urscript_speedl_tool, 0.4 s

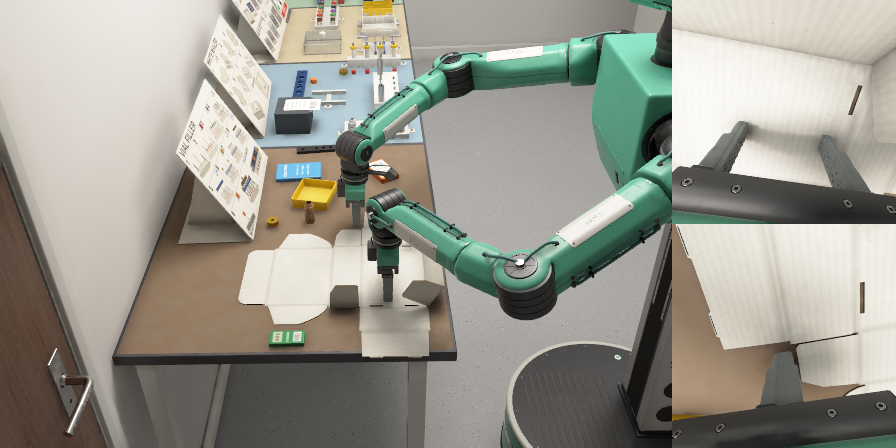R 1 1051 1500, -1 100 0, -5 0 -100, 0. L 67 1060 1252, 0 100 0, -5 0 -100, 80. Base. Camera 1075, -3 58 82, 100 5 0

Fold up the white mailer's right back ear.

speedl(in_tool([-0.007, -0.012, 0.034, 0.00, 0.00, 0.00]), a=5) # right
rq_move(255) # right
speedl(in_tool([0.000, 0.000, 0.000, 0.00, 0.00, 0.00]), a=5) # left
rq_move(70) # left
set_base([0.000, 0.000, 0.000])
